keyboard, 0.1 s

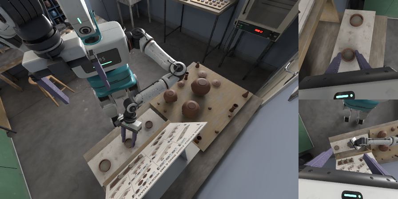R -237 340 260, 0 100 0, 93 0 37, 128. L -192 789 216, -19 86 -46, -89 4 45, 56. Base. Camera 836, -7 84 54, 100 9 0

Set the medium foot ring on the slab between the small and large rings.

L> f1 x10
